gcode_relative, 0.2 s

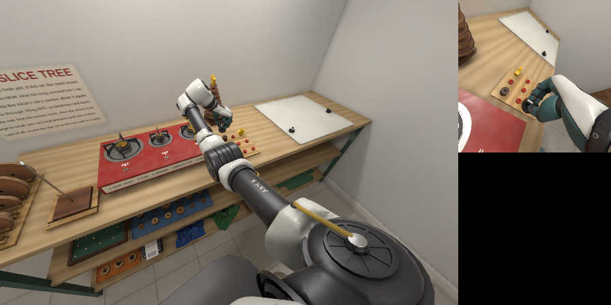R 621 -406 165, -1 0 -100, -16 -99 0, 6, tips 15 37 124, 24 58 125, 6 58 126, -10 43 55, -22 42 51. Base. Head -36 41. Camera 92 -51 611, 57 -43 -70, -58 -81 4

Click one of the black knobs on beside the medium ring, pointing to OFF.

G91 G1 X0.4 Y0.0 Z-0.3 A0.0 B0.0 C0.0 S0.0
M100 (base) -5.0 32.9 0.8
